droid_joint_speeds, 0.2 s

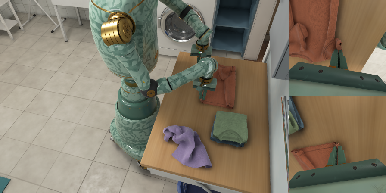R joints 24 3 -27 96 134 145 61, 425 -118 835, -1 0 -100, -100 0 1, 5. L joints 43 28 -64 109 90 -124 19, 377 110 858, 0 0 -100, -100 1 0, 3. Torso joints 374. Base. Camera 438 -1022 1790, -24 64 -73, 96 28 -6

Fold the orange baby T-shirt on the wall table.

[0.09, 0.02, -0.02, -0.05, 0.01, 0.11, -0.04, 0.94, 0.20, -0.02, 0.02, -0.09, 0.30, -0.11, 0.04, 1.00, 0.000, 0.000, 0.000, 0.00]
